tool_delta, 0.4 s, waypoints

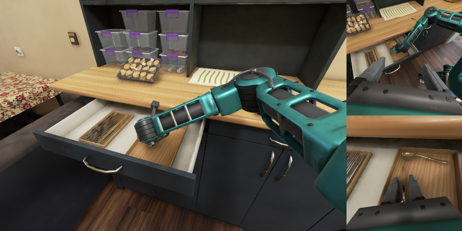R -79 418 494, -3 65 76, 100 0 4, 26. L -239 49 175, 57 63 53, 59 14 -79, 94. Camera 1243, 0 57 82, 100 0 0

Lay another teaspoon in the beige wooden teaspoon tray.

R581572405498501502524 L500500500
